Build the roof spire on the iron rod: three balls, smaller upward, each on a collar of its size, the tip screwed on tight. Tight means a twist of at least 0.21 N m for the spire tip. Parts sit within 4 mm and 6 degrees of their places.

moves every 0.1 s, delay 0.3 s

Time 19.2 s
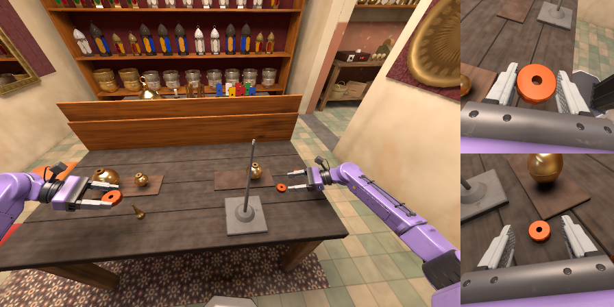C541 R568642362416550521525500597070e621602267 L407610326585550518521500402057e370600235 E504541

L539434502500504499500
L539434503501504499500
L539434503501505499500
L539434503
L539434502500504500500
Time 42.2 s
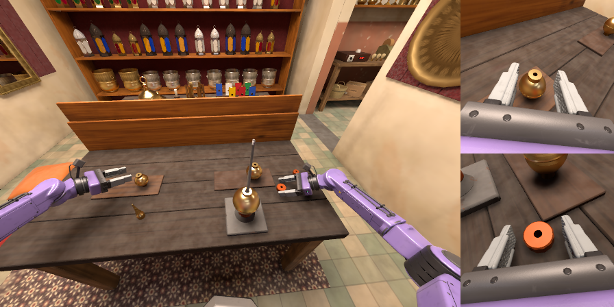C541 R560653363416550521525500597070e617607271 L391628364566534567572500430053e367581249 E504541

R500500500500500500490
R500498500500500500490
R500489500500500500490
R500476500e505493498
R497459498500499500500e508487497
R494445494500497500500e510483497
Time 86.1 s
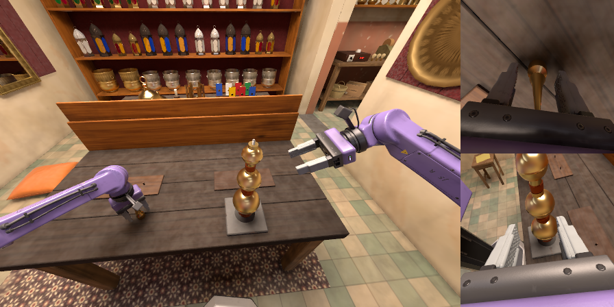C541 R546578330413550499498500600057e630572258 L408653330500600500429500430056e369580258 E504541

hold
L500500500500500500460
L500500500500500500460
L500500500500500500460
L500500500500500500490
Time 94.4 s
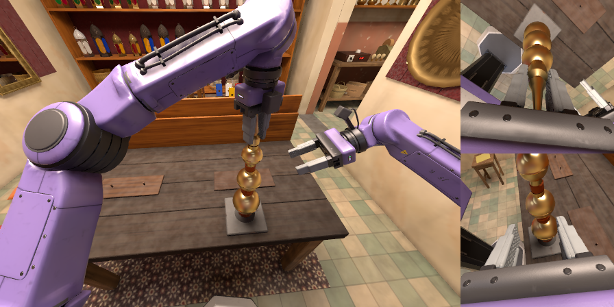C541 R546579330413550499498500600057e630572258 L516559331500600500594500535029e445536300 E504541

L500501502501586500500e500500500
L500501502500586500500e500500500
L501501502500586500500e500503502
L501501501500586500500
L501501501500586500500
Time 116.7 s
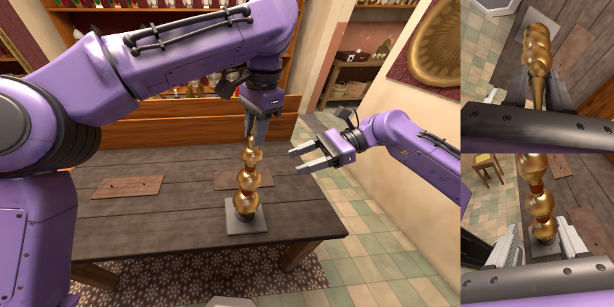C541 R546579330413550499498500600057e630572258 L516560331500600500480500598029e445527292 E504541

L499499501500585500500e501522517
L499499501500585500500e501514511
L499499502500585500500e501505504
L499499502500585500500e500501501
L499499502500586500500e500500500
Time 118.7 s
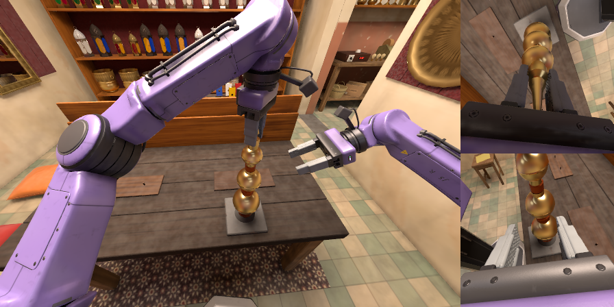C541 R546579330413550499498500600057e630572258 L516560331500600500443500418029e447544304 E504541

L501499500500499500511
hold
L501500499500497500500
L500501499500485500500
L500500499500470500500
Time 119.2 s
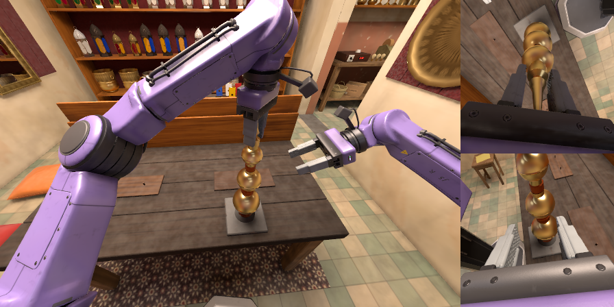C541 R546579330413550499498500600057e630572258 L516560331500600500442500419040e447543304 E504541

L499500499500451500500
L500500499500436500500
L500500500500426500500e495477485
L500500500500422499500
L500499501500421499500
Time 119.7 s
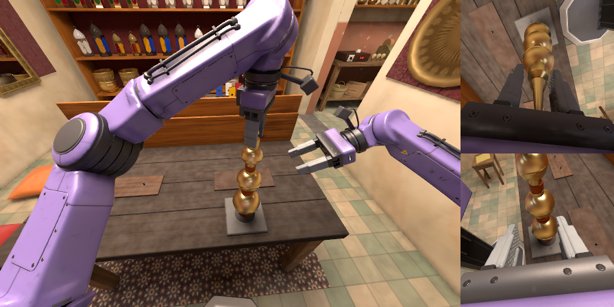C541 R546579330413550499498500600057e630572258 L516560331500600500469500405040e446540301 E504541

L499499501501420500500
L499499500500420500500
L500499500500419500500e504477477
L500499500500420500500
L500500500500422500500
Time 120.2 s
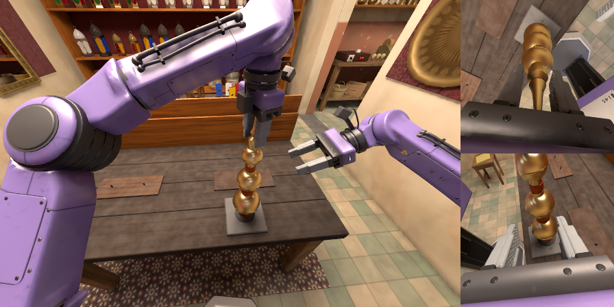C541 R546579330413550499498500600057e630572258 L516560331500600500563500422040e445530294 E504541

L500499500501435500500
L500499500501452500460
L500499500501471500500
hold
L500500500500494500500
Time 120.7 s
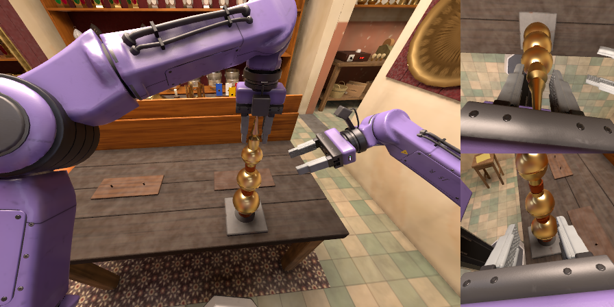C541 R546579330413550499498500600057e630572258 L516560331500600500600500509034e447523286 E504541

L500500500500500500500
L500500500500514500500
L500500500500529500500
L500500500500548500500e493513517
L500500500500560500500
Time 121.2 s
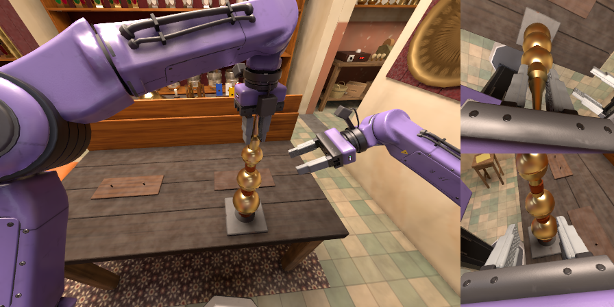C541 R546578330413550499498500600057e630572258 L516560331500600500596500526029e448522285 E504541

L500500500500557500500
L500500500500547500500
L500500500500538500500
L499500500499534500500
L499500500499525500500
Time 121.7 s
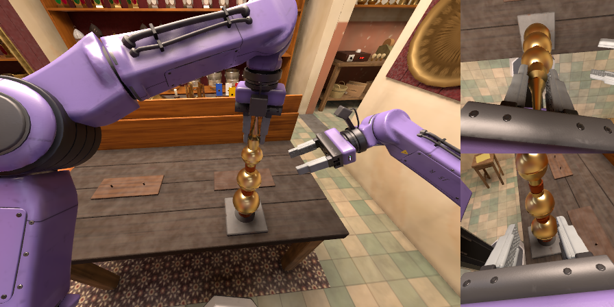C541 R546579330413550499498500600057e630572258 L516560331500600500594500467029e446527291 E504541

hold
L499500500500507500500
hold
hold
hold
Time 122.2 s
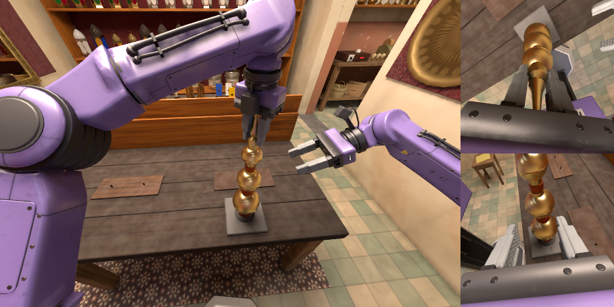C541 R546579330413550499498500600057e630572258 L516560331500600500577500436029e445529293 E504541

L499500500500509500500
L499500500500518500500
L499500500500526500500
L499500500500529500500e498512510
L499500500500531500500
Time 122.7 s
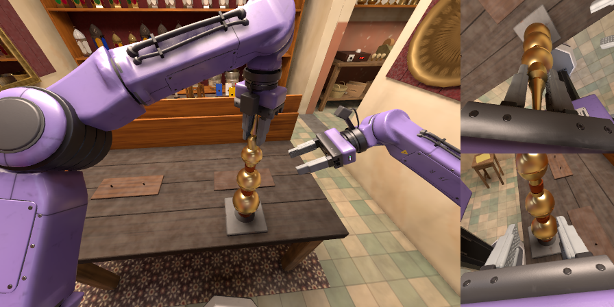C541 R546579330413550499498500600057e630572258 L516560331500600500573500431029e445530294 E504541

L499500500500530500500
L499500500500523499500
hold
hold
hold
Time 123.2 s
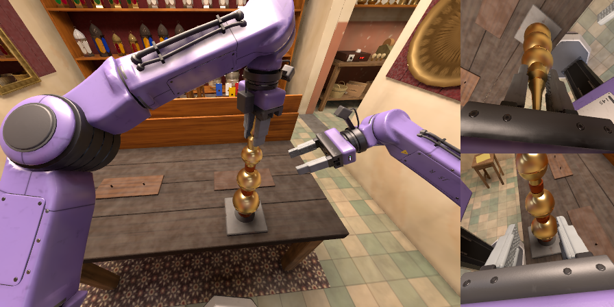C541 R546579330413550499498500600057e630572258 L516560331500600500544500410029e445533297 E504541

hold
hold
L499500501500501501517
hold
hold
hold
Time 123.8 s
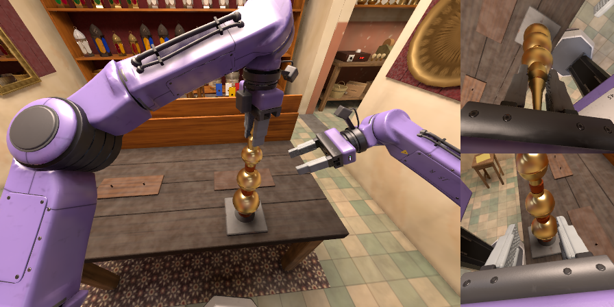C541 R546579330413550499498500600057e630572258 L516560331500600500539500408034e444534298 E504541

L499493498500500500514
L495483497
L484476492
L467477484
L454482473
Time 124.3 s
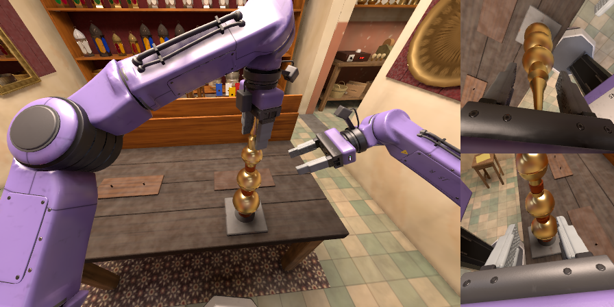C541 R546579330413550499498500600057e630572258 L516558331500600500539500408060e445533297 E504541

L448488462
L452492457
L462495459
L474497468
L485499480e481500493
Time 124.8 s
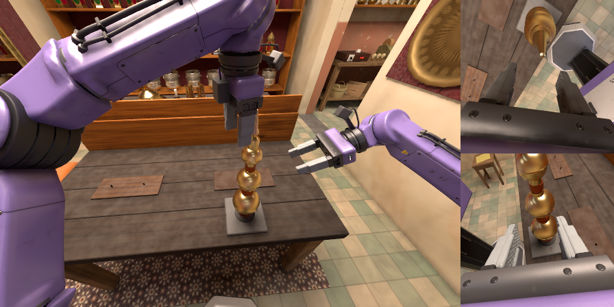C541 R546578330413550499498500600057e630572258 L501552322500600501539501408060e429528292 E504541

hold
hold
hold
hold
hold
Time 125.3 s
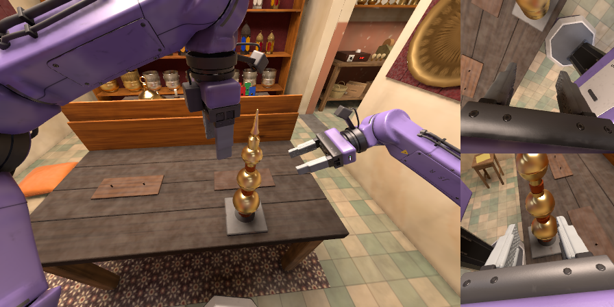C541 R546578330413550499498500600057e630572258 L495551314500600500539500408060e421527289 E504541

hold
hold
hold
hold
hold
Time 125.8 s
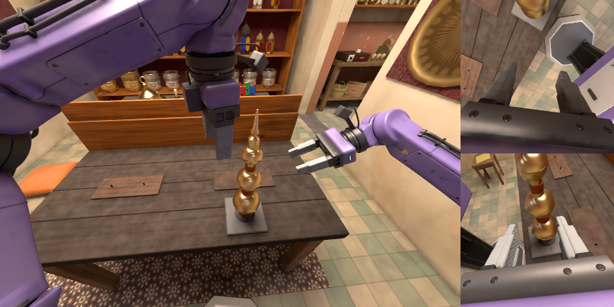C541 R546578330413550499498500600057e630572258 L494551314500600500539500408060e421527289 E504541

hold
hold
hold
hold
hold
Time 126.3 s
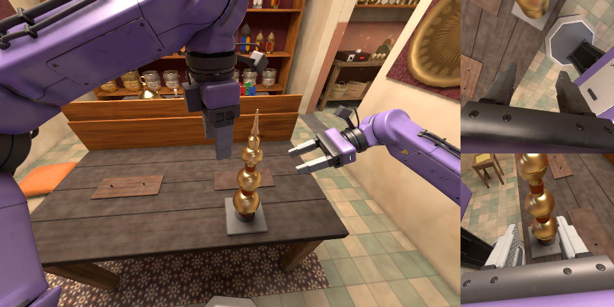C541 R546578330413550499498500600057e630572258 L494551314500600500539500408060e421527289 E504541

done
